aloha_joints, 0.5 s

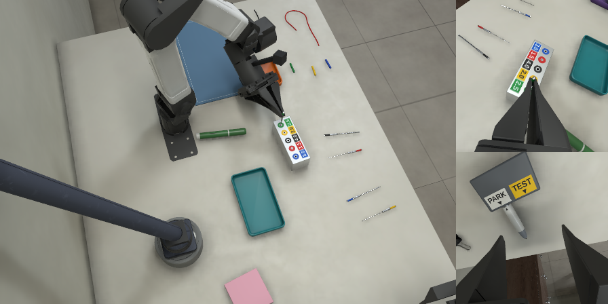R joints -1 24 74 81 87 0, 398 -297 127, 2 5 -100, 1 100 5, 75. L joints -20 -5 146 41 33 88, 298 209 87, 27 -80 -54, -95 -33 1, 3. Camera 42 -234 918, 12 41 -90, 96 -29 0
[-0.350, -0.084, 2.543, 0.722, 0.570, 1.536, 0.04, -0.014, 0.417, 1.293, 1.415, 1.525, -0.005, 1.00]

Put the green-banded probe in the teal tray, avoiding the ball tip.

[-0.349, -0.156, 2.474, 0.864, 0.576, 1.534, 0.00, -0.014, 0.417, 1.293, 1.415, 1.525, -0.005, 1.00]
